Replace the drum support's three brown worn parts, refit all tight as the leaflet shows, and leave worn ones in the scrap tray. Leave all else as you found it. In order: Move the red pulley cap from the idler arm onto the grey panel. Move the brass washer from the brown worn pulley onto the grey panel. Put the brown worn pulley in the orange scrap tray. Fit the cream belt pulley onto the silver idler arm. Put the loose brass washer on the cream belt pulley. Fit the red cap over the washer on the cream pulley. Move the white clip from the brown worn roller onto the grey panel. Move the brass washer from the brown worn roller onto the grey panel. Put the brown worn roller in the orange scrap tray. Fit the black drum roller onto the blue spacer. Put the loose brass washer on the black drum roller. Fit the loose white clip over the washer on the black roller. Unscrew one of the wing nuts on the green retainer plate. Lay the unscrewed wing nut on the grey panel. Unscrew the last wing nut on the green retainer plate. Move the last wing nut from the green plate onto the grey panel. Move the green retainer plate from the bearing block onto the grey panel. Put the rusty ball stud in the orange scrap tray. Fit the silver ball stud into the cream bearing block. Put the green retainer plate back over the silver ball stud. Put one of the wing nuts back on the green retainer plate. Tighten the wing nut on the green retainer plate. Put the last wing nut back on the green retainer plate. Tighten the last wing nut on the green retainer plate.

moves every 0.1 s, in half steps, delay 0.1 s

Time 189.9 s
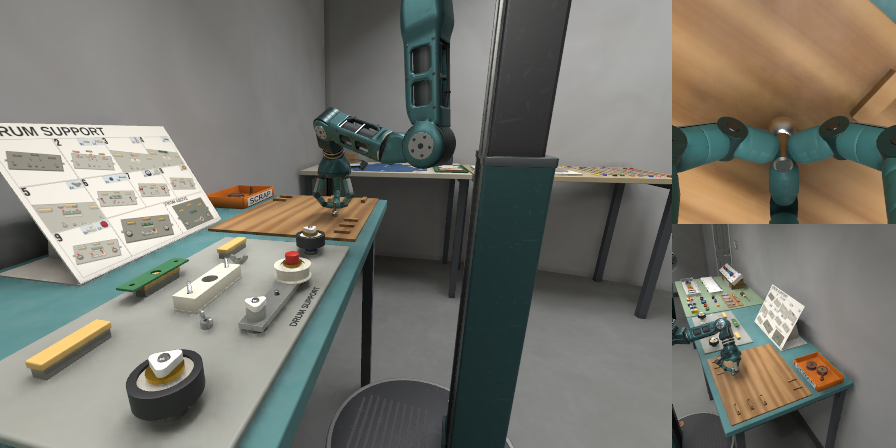C515 R499552477500600500484500401007t500488636i510506636m490506636e548505421

Rm506496496
R498492499500498500500
R493476496500496500500
R473470482500490500500
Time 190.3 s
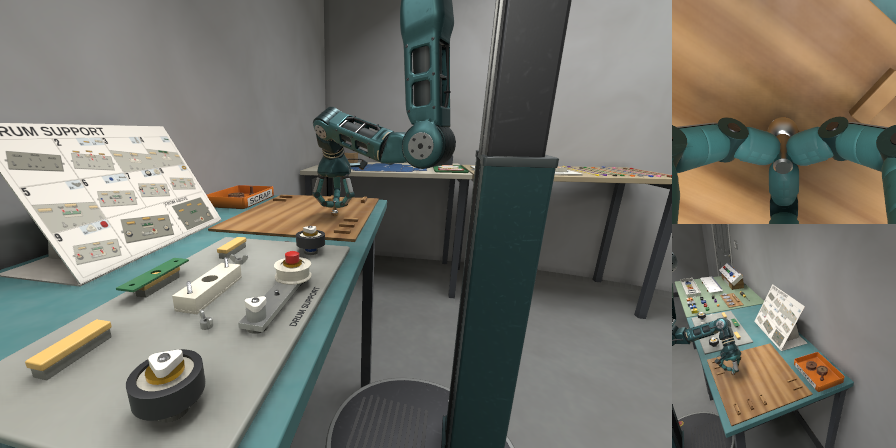C515 R498550477500600500486500401006t500488636i510506636m490506636e548505422

R445476462500480500500
R424486445500472500500
R414490435498468500500
R412490427498466500500
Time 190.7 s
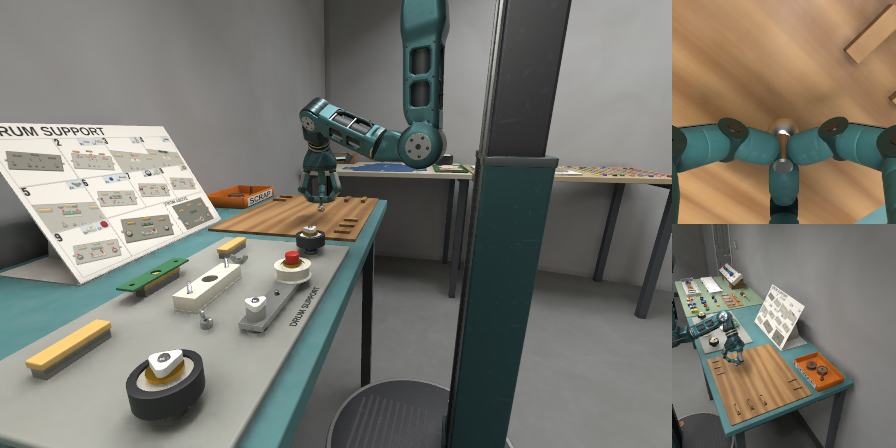C515 R484546467501600500503500400006t500488636i510506636m490506636e544506426

R415488423498466500500
R423488416499466502500
R432490410499466502500
R446490402498466500500
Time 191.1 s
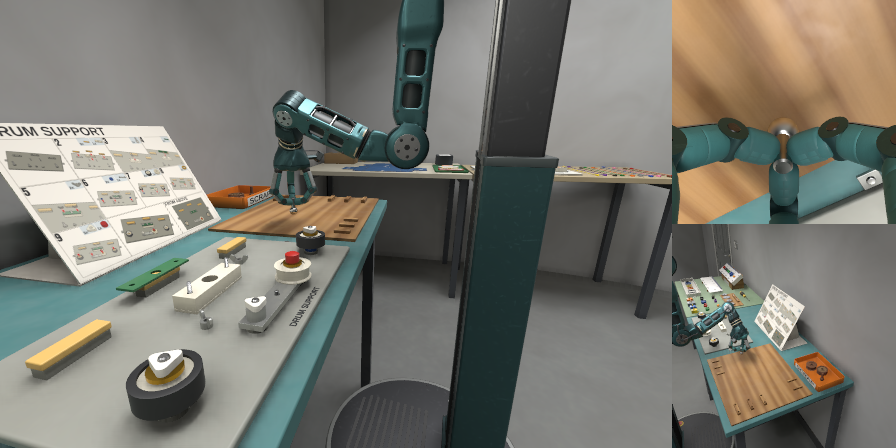C515 R468544450500600500527500404006t500488636i510506636m490506636e536506429

R463488394498466500500
R477488390498466500500
R482488389498464500500
R486490388498464500500
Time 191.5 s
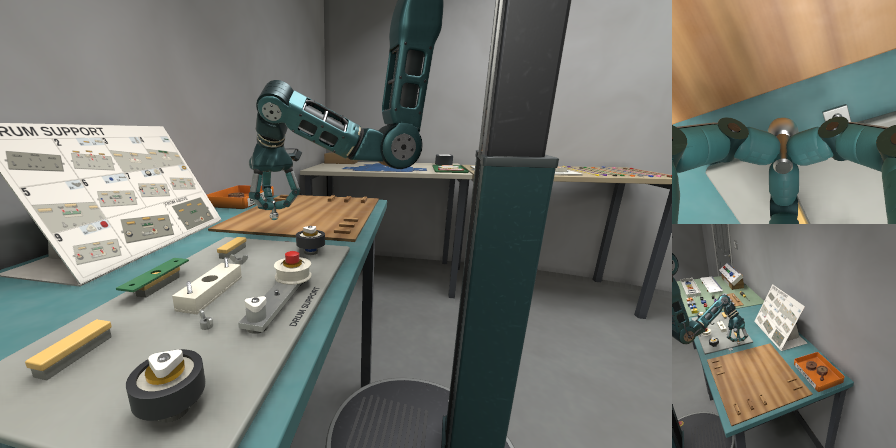C515 R462541428500600500550500413006t500488636i510506636m490506636e531506427

R486490388498466500500
R484490387498466500500
R482488387498466500500
R484490388498466499500
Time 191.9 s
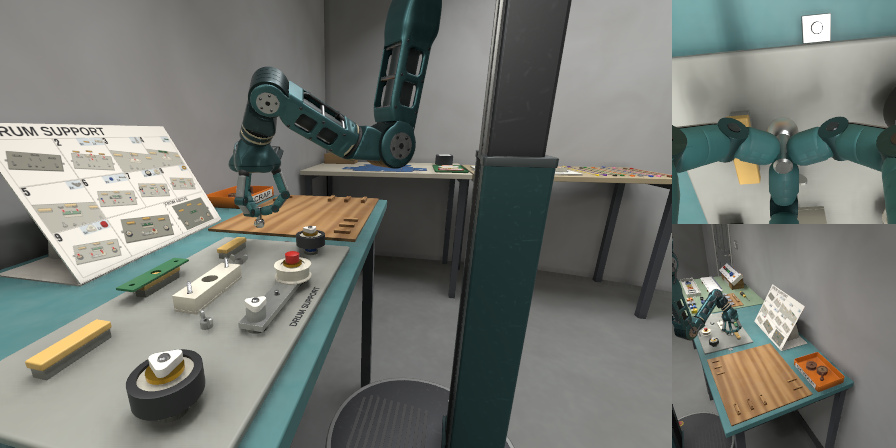C515 R459539404500600500570501428006t500488636i510506636m490506636e526505421

R484490388498466499500
R484488388498466500500
R484488388500466500500
R483494391500466500500
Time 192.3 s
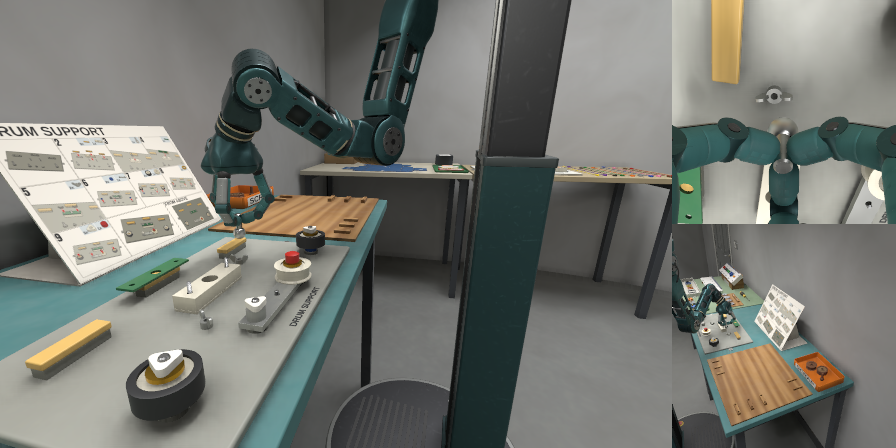C515 R456537381500600501585500448006t500488636i510506636m490506636e518502411

R484504395498468500500
R487512408498472500500
R491514432498480500500
R494510460498488500500
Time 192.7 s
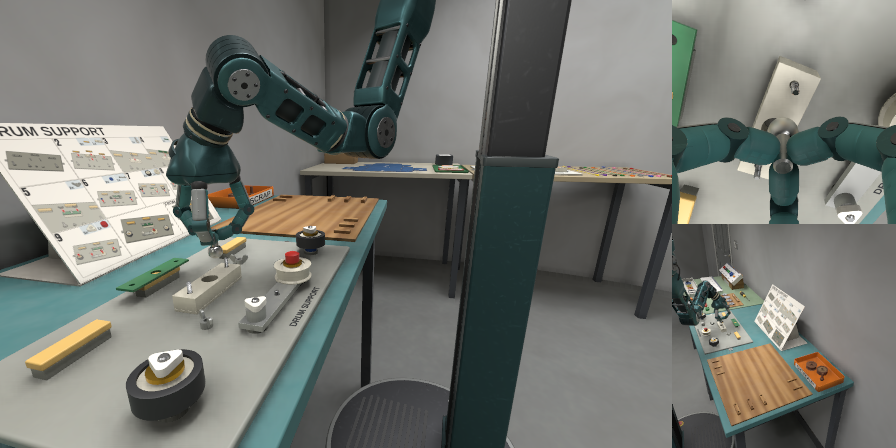C515 R453539362500600501594500465006t500488636i510506636m490506636e513498402

R496504483498494500500
hold
R500500502
hold
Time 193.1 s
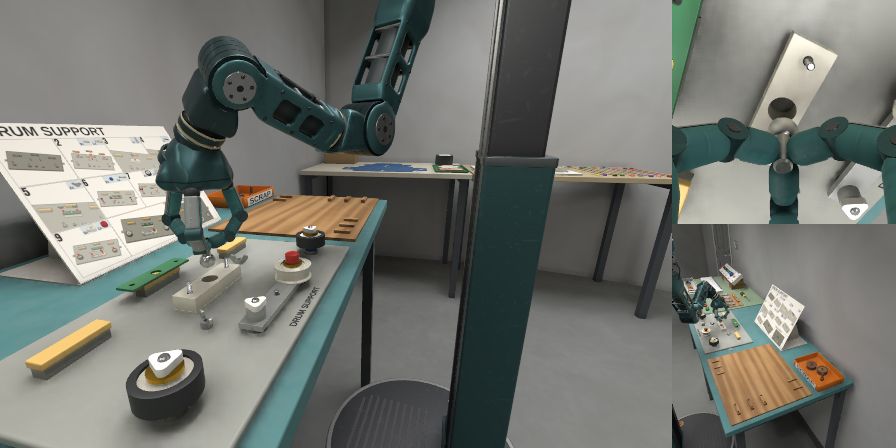C515 R453539360500600500595500468006t500488636i510506636m490506636e513497401

hold
R498510500498500500500
R497522503498500499500
R497530505
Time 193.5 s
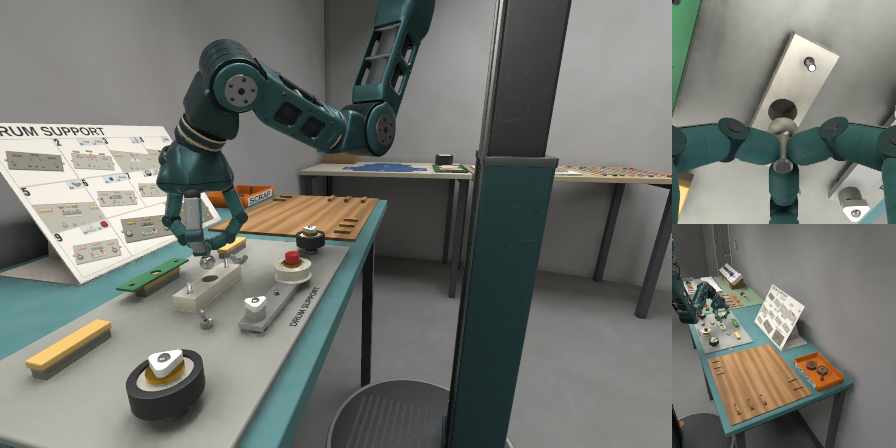C515 R452542360501600499595499468006t500488636i510506636m490506636e513498402

R499528502
R500528500
R500526500
R502520500
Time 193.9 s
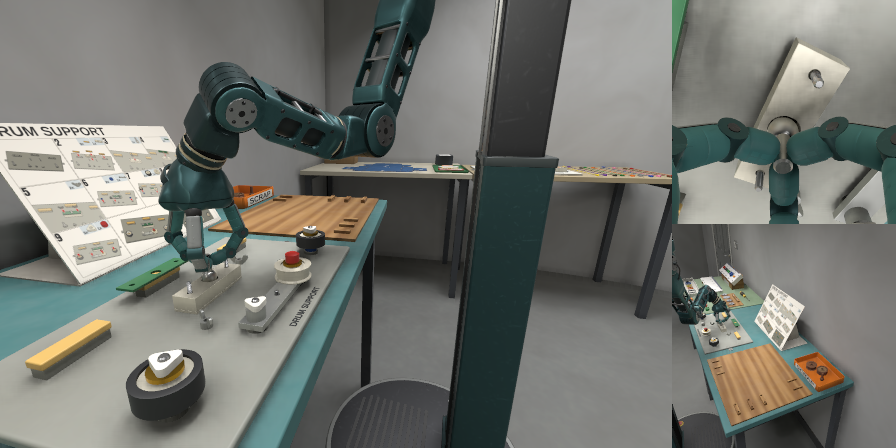C515 R452548360501600499595499468006t500488636i510506636m490506636e514498403

R500514500
hold
hold
hold
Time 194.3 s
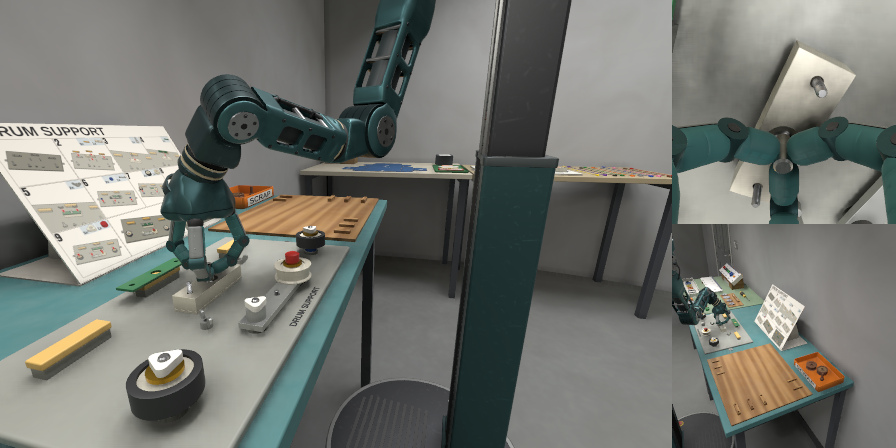C515 R452550360501600499595499468006t500488636i510506636m490506636e514498403

R500500500t500502499i497498498m503498498
R500502500t500500501i499500500m501500500
Rt500499500i501500500m499500500
R500500500t500498500i501501500m499501500
R500496500t500498499i502501499m498501499
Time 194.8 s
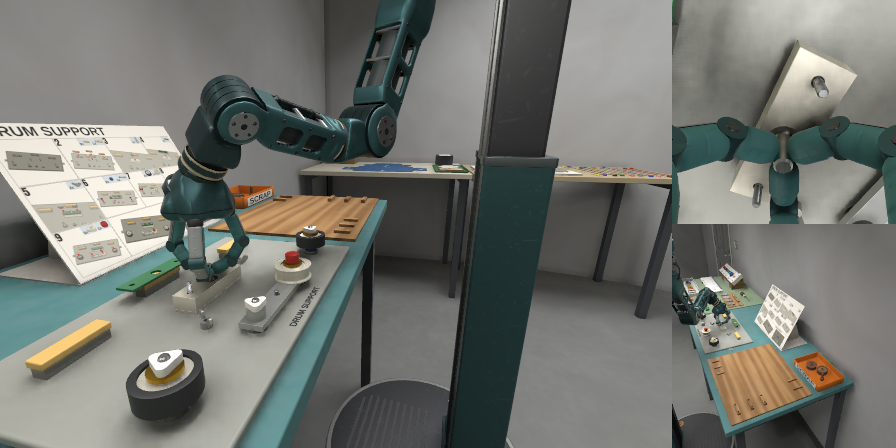C515 R452550360501600499595499468009t500486636i511506636m489506636e514498403

R500490500t500497499i502501499m497501499
R500482500t500492500i508505500m492505500
R500478500t500487501i512507501m488507501
R500474500t500484502i515509502m485509502
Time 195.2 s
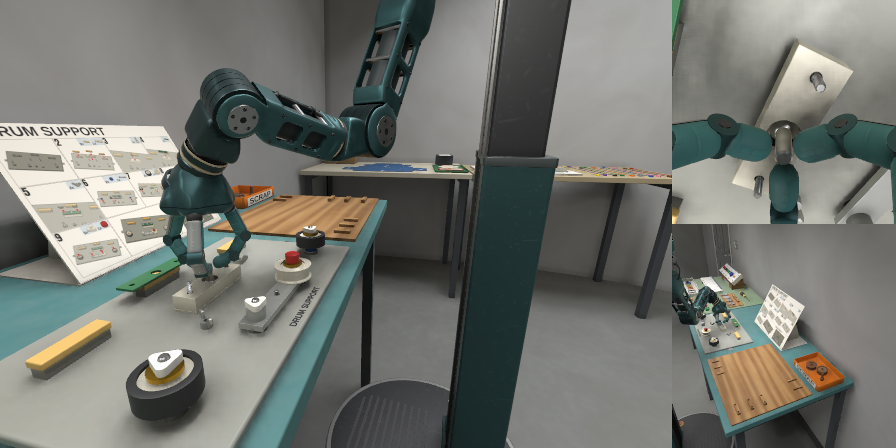C515 R452547360501600499595499468025t500478636i518510636m482510636e514498402

R500468500t500485507i516509509m484509509
R496464501t500485515i516509516m485509515
R490462502t500484513i516509513m484509513
R475472506t500483507i516509507m484509507
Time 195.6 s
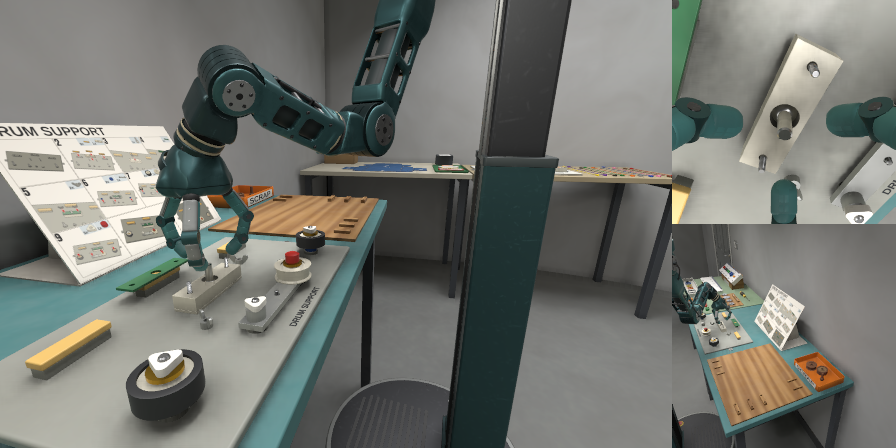C515 R451540360501600499595499468070t500458650i538522651m462522650e512497401

R461484510500498500500t500480503i515509502m485509503
R453492512500496500500t500480501i516509501m484509501
R452496512500496500500t500481500i516509500m484509500
R452498512500496500500t500482499i516509499m484509499
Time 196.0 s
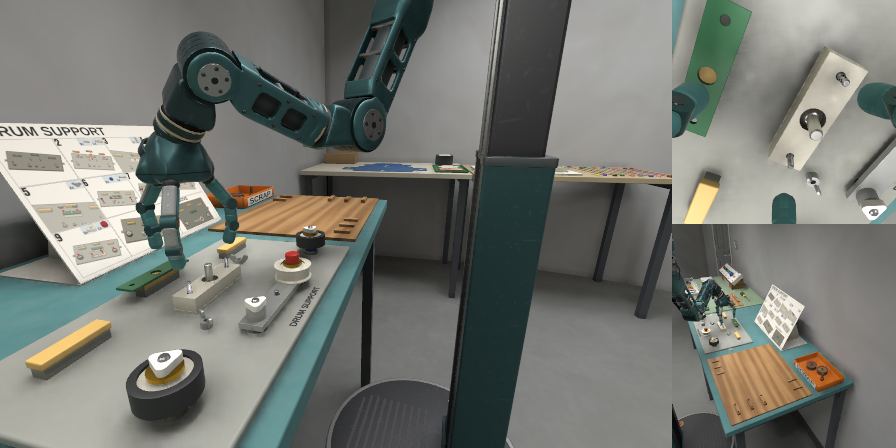C515 R442537363501600499595499470116t500433653i557533653m443533653e507495400

R452498512500496502500t500485499i513508499m486508499
R453500512500496502500m491505500
R453502512500496502500
R453506512
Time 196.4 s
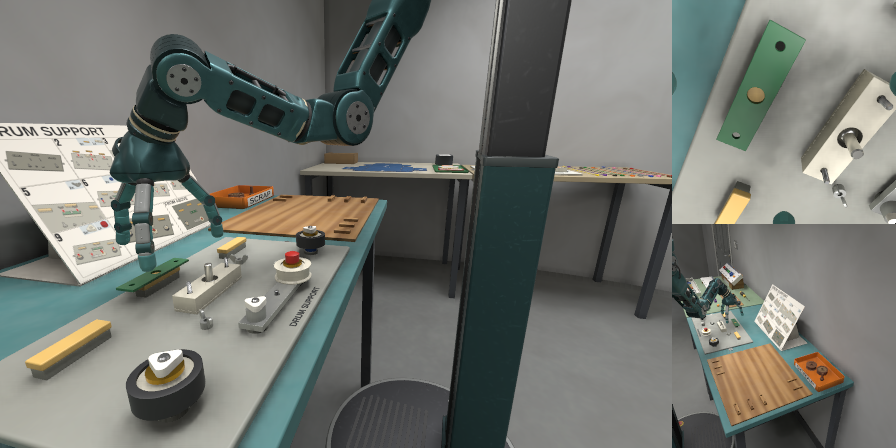C515 R433537365500600499596499473146t500418652i570540652m429541652e501492400

R455510511500496500500
R459514510
R465514509500498502500
R471514507500498502500
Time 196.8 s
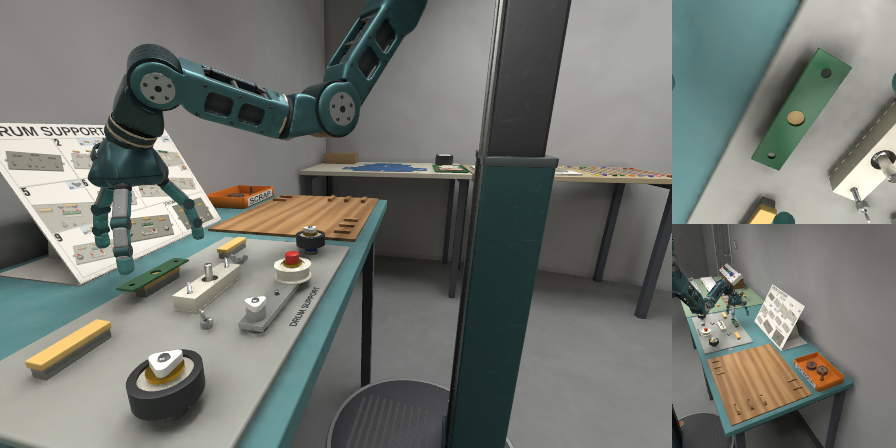C515 R424540367501600500597499474147t500418652i570541652m429541653e495489400

R477510506
R483508504500498500500
R486506503
hold
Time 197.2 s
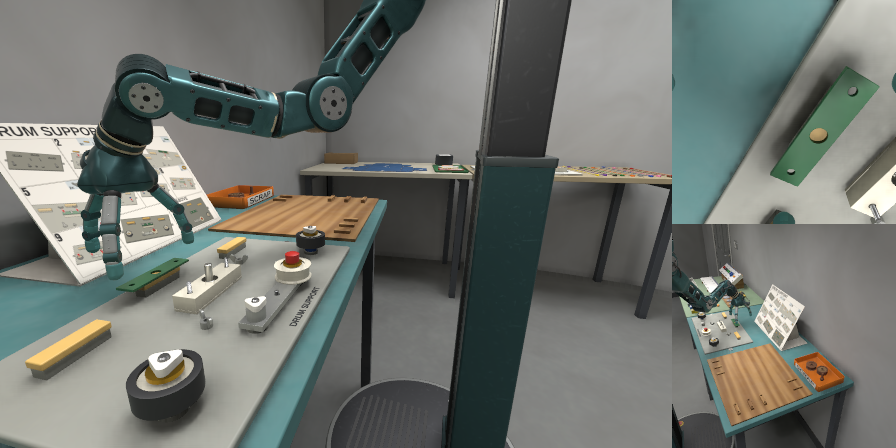C515 R420542368501600500597499476147t500418652i570541652m429541653e493487399

hold
hold
R502504500
R500512500
R500526500
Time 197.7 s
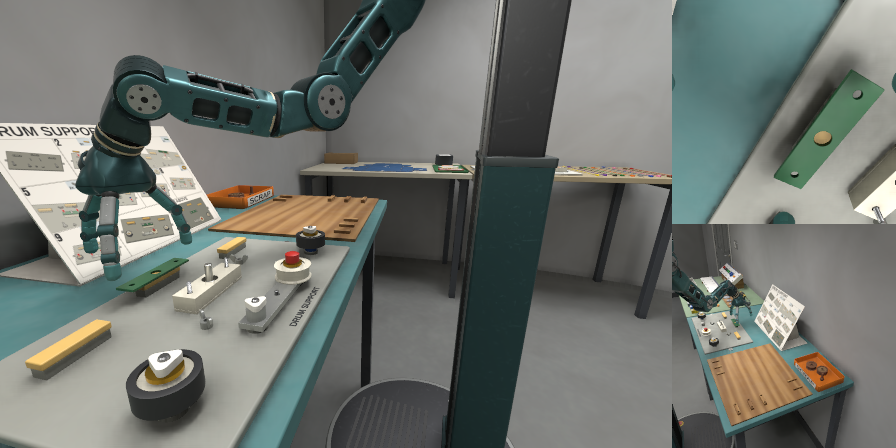C515 R420542368500600500597500476147t500418652i570541652m429541653e492487399

R500534500
R500532500
R500522500
R500512500
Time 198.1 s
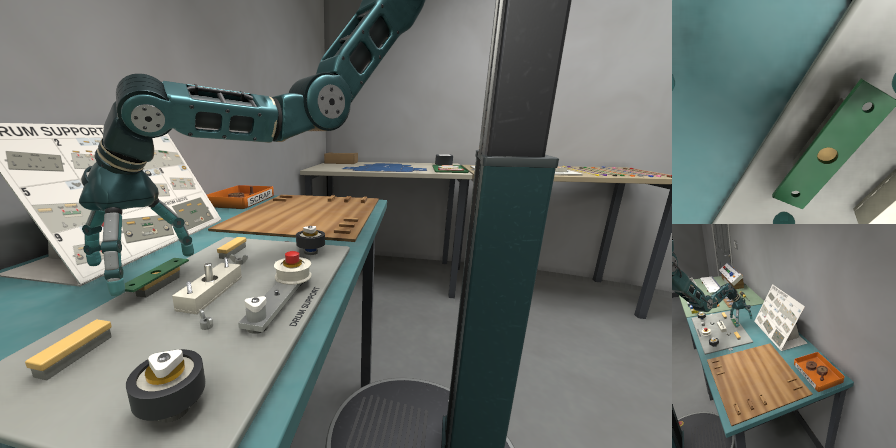C515 R420549368501600500597499476147t500418652i570541652m429541653e492486399

hold
hold
hold
Ri493496502m504497501
Ri491495503m509495503
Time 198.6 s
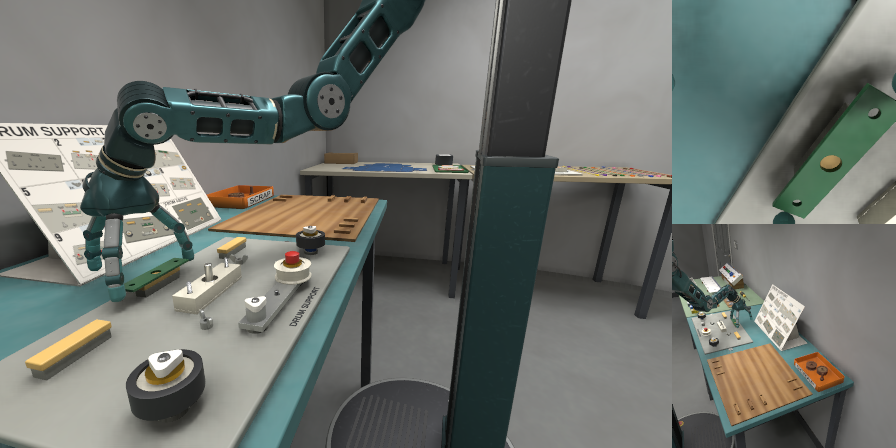C515 R420550368500600500597500476145t500418652i569540652m430540653e492486399

Ri491495503m509495503
Ri491495502m509495502
Ri491495502m509495502
hold
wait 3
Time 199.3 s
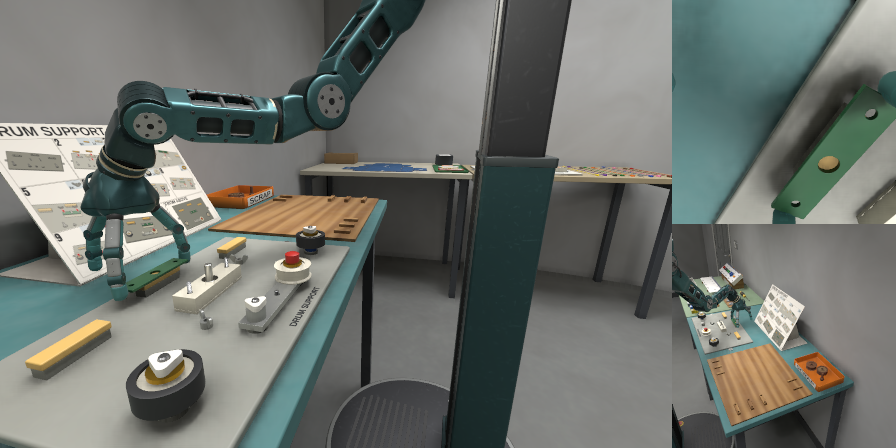C515 R420550368500600500597500476136t500418652i564537654m435537655e492486399

R502482500
R510462498
R535444491
R564440486
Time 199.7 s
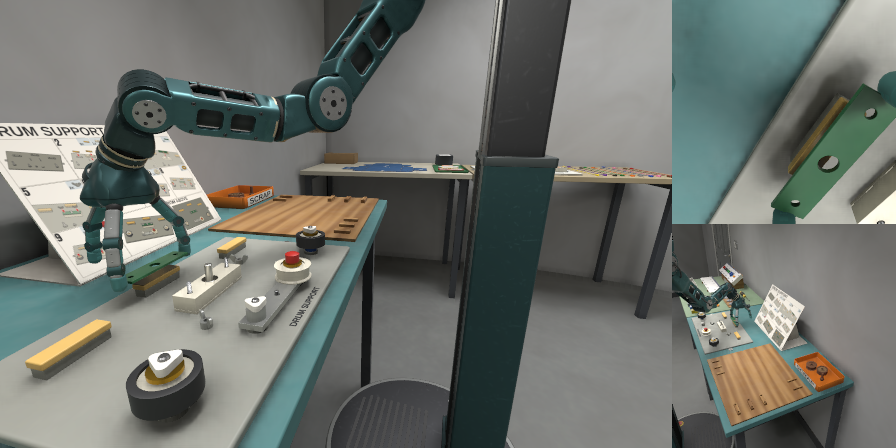C515 R422543367500600500597500476136t500418652i564537654m435537655e495488400

R590460479
R597484478
R580508482
R548520488
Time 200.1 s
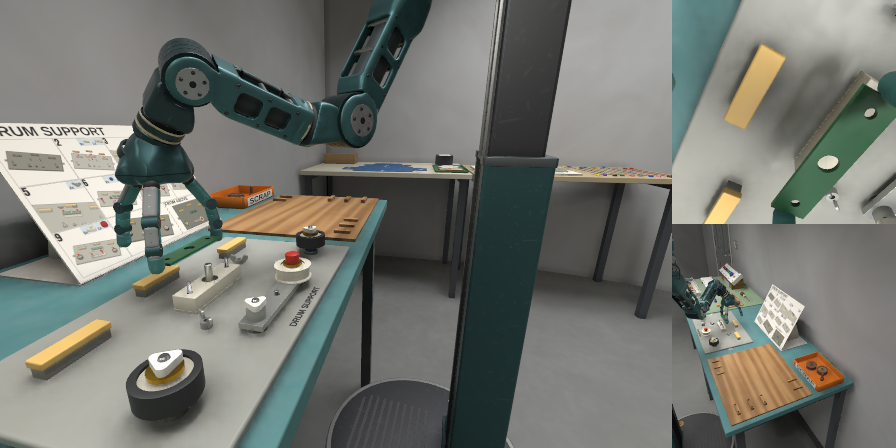C515 R440538363500600500597500476136t500418652i564537654m435537655e507495401

R521518495
hold
R500500500
hold
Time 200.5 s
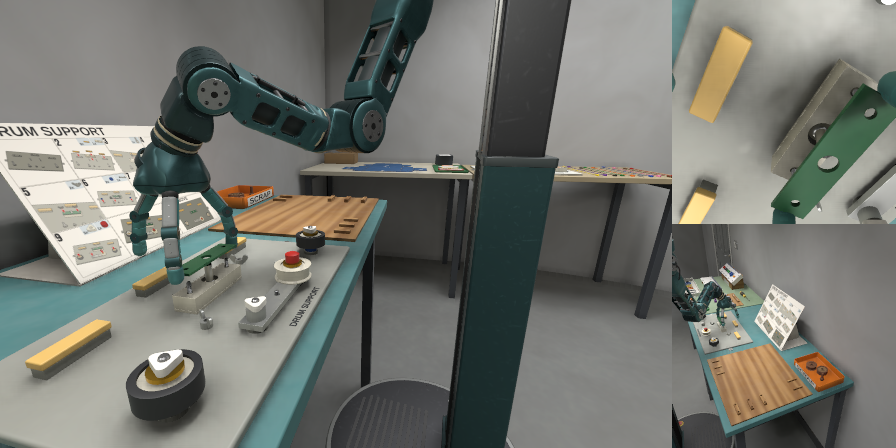C515 R443541362500600500597500476136t500418652i564537654m435537655e509496402

R500500500500500502500
R502500501501500506500
R504502501502502510500
R504508501502502508500
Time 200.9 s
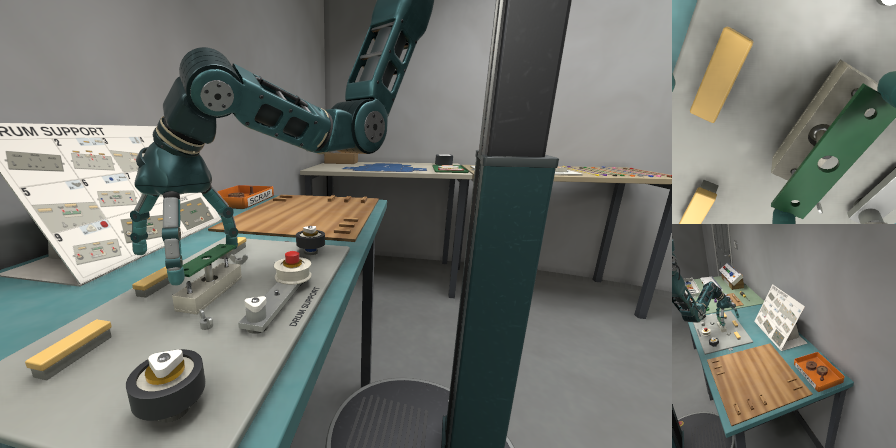C515 R443541363496600501597504475136t500418652i564537654m435537655e510497402

R502514501
R500518502
R498518500
R500518500
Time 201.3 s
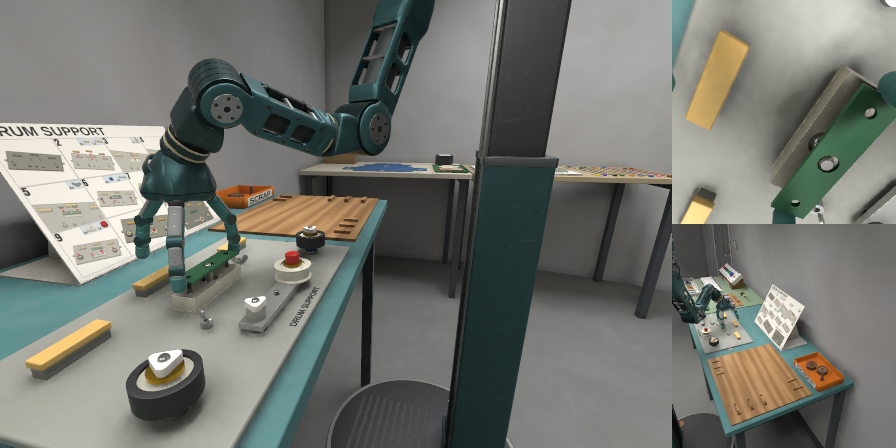C515 R444545363495600501597505475136t500418652i564537654m435537655e511497403

R500518500
R500516500
R500512500
hold
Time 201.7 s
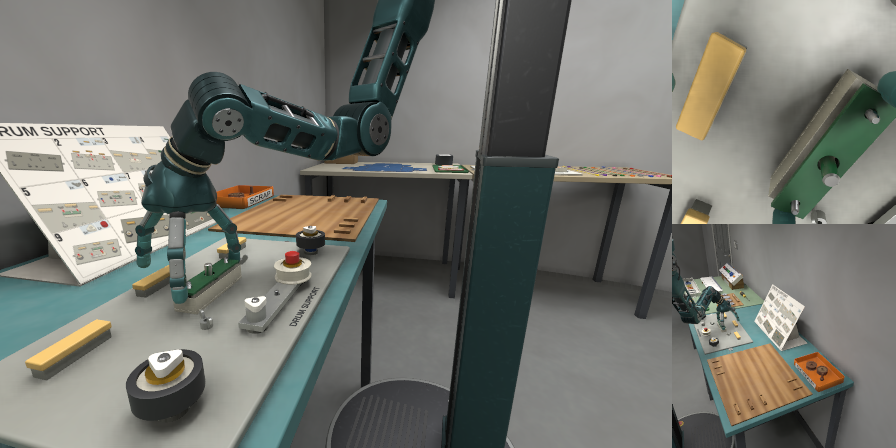C515 R443548363495600501597505475136t500418652i564537654m435537655e511498403

hold
hold
Ri500500501m499500501
Ri499499501m501500501
Ri497498502
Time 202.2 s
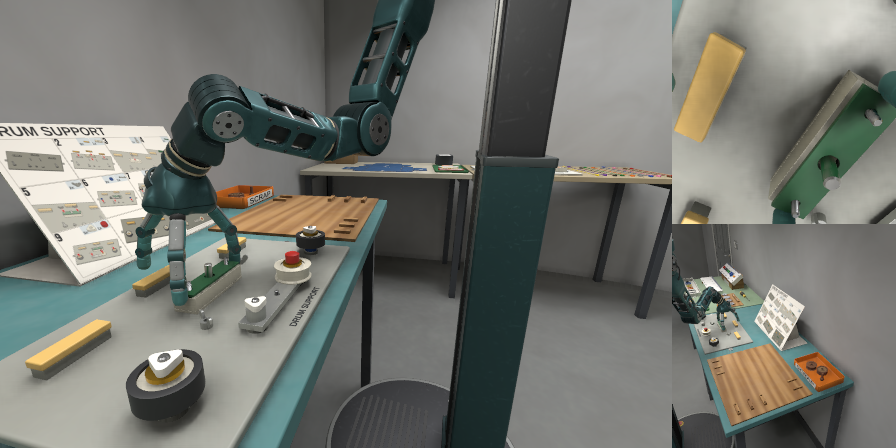C515 R443548363495600501597505475138t500418652i565537655m434538655e511498403

Ri497498502m501500501
hold
Ri500500501m500500501
Ri503501500m498501500
R500502500i506503498m496503499
Ri508505497m494504498
Ri509505496m494504497
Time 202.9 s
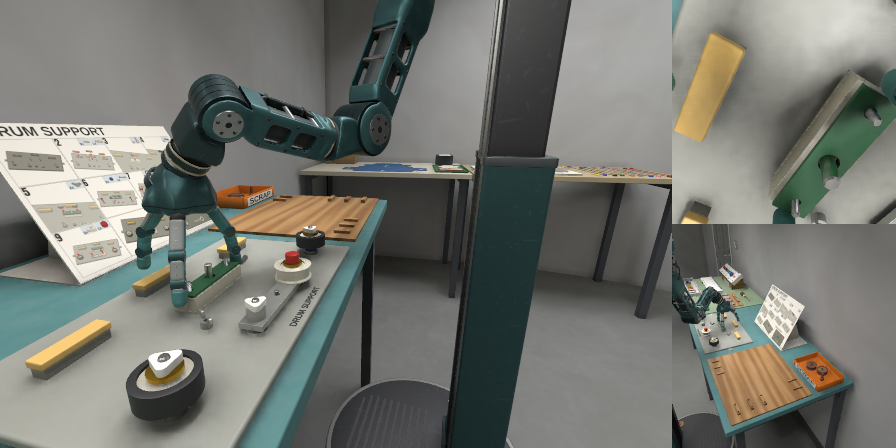C515 R443548363495600501597505475143t500418652i568539655m431540655e511498403

Ri506503497
Rm497502498
R500498500
R500488500
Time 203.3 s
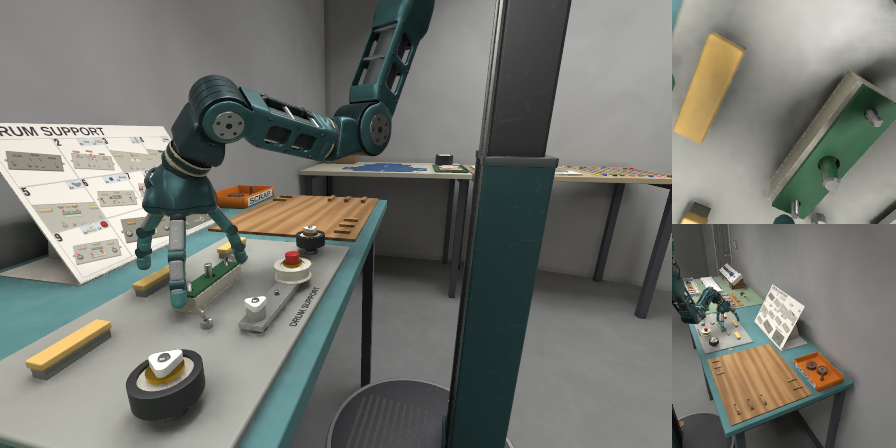C515 R444548363495600501597505475148t500418652i575543652m425543652e511498403

R500476500
R500464500
R500456500499500496500
R500462500498500492500
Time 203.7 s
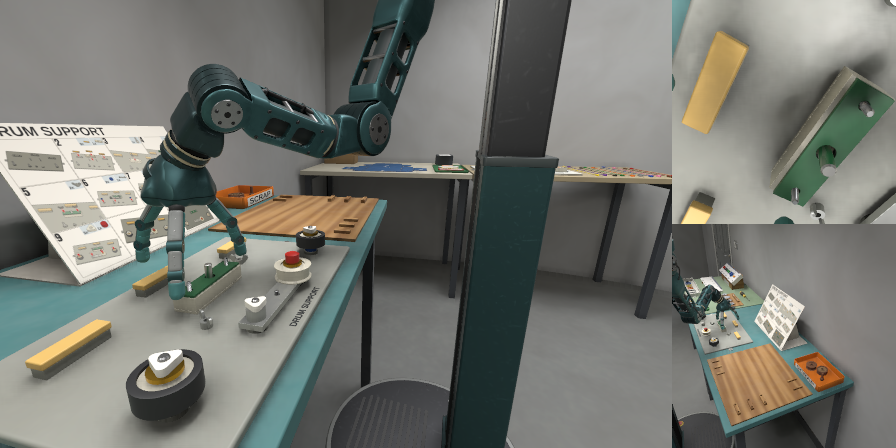C515 R444543363495600501597505475148t500418652i575543651m425543652e511497402

R498474500498500492500
R498488500499500494500
hold
R500500500
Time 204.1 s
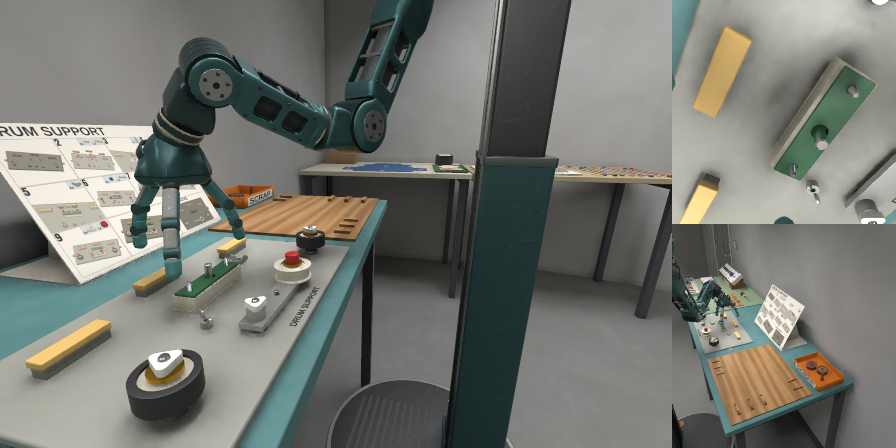C515 R443538363500600500597500475148t500418652i575543651m425543652e508496401

hold
B501500500
B510500500
B524500500
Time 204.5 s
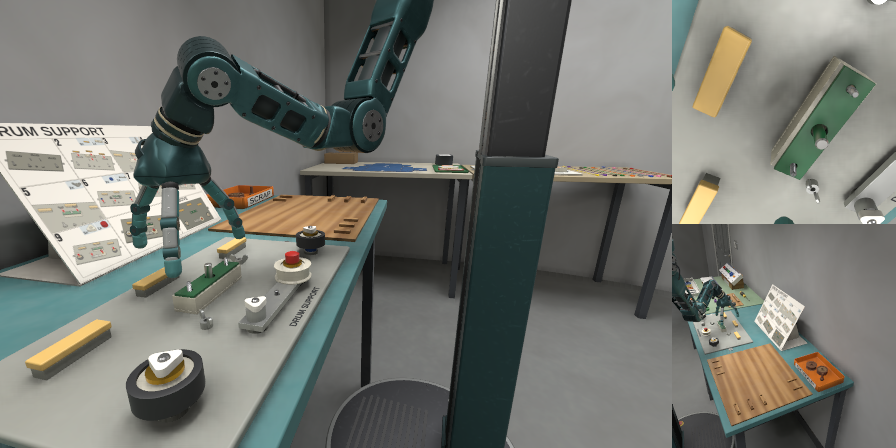C515 R443538363500600500597500475148t500418652i575543651m425543652e507496402

B536500500
B538500500
B528500499
hold
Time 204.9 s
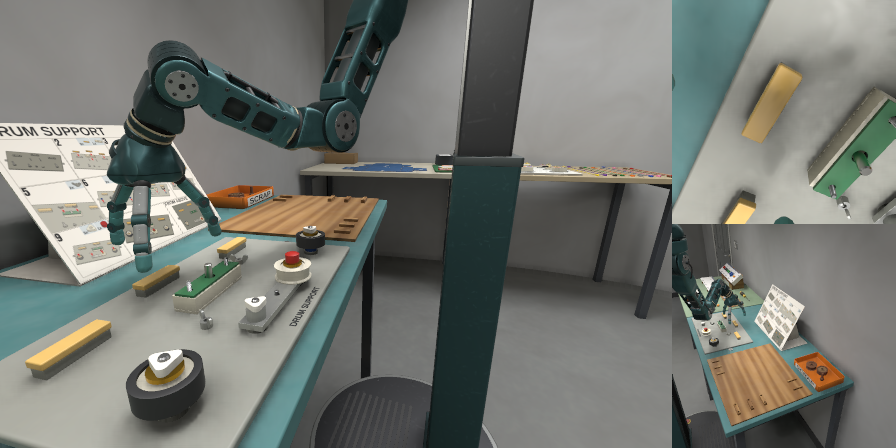C515 R428539368500600499597499475148t500418652i575543651m425544652e494496407

hold
hold
hold
hold
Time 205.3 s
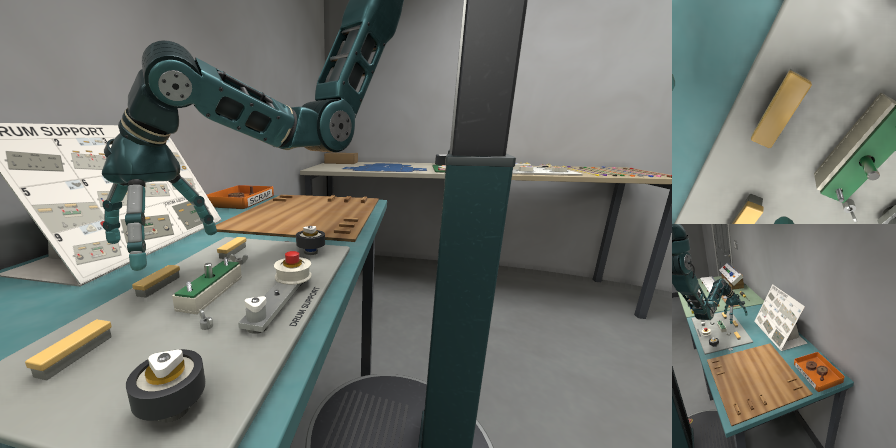C515 R431538368499600500597501475148t500418652i575543651m425544652e494496407

hold
hold
hold
hold
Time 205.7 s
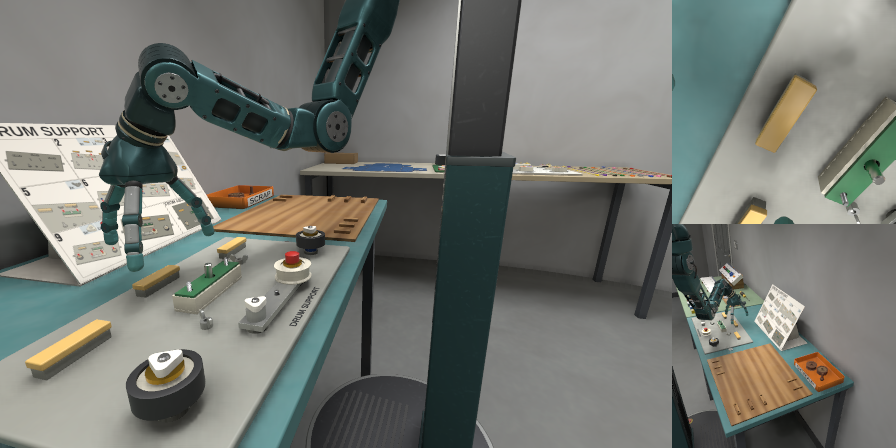C515 R429538368500600500597500475148t500418652i575543651m425544652e494496407

hold
R503500505500496500500t500502501i497498501m504498501
R507500511500492500500t500508501i492495501m509495501
R516498515500488500500t500512500i488493501m512493500
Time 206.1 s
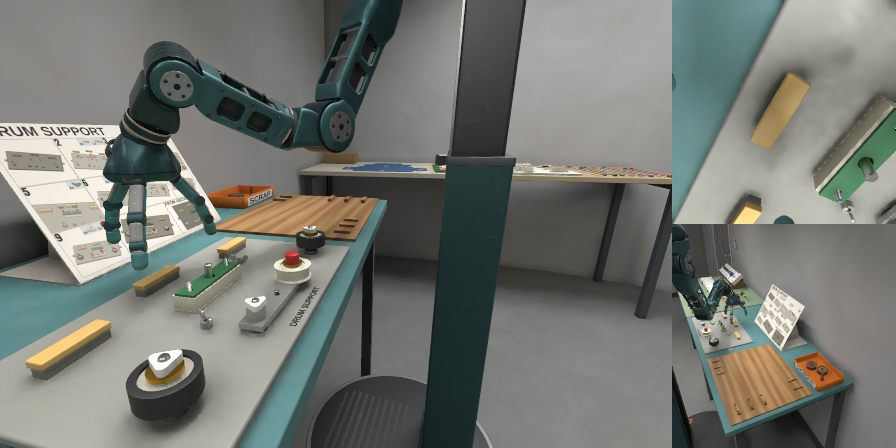C515 R430538369500600500597500477146t500421653i572541652m429541653e495497408

R523496517500486500500i489494500m510495500
R531494523500480500500t500506500i490494500m509495500
R535496526500478500500t500504500i490494500m510494500
R536498528500476500500t500503500i490494500m509495500
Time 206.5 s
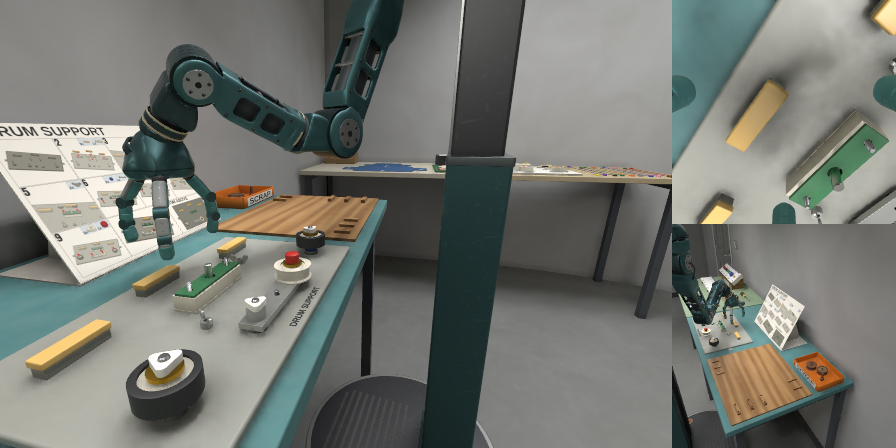C515 R436537373499600500600500490118t500432653i558533653m442534653e501500413

R534500529500474500500t500505500i490494500m509495500
R536500528500474500500t500507500i490494500m510494500
R538500528502476500500t500508500i490494500m510494500
R538500528501476498500t500508500i490494500m510494500
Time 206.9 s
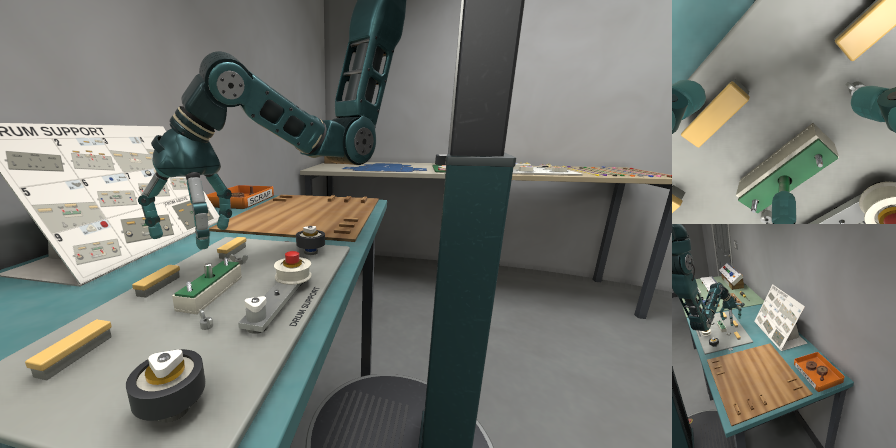C515 R443537379499600500600501508094t500439653i545526653m454527653e508504420

R536502530500474498500t500508500i490494495m510494496
R534506529500474500500t500509500i490494490m510494492
R536510528500476500500t500508500i490494486m510494488
R535518526500478500500t500510497i490494488m511494487
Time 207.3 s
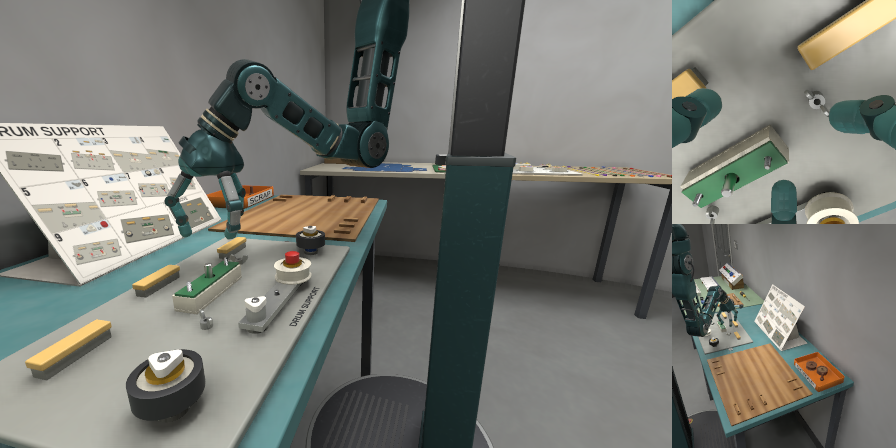C515 R451538385500600500597500526066t500450653i532518643m467519645e516505427

R531526525500478500500t500512491i490494493m510494491
R521536517500486500500t500512489i495497498m508495496
R508542508t500512487i497498499m502499499
R500540502t500511492i497498500m503498500
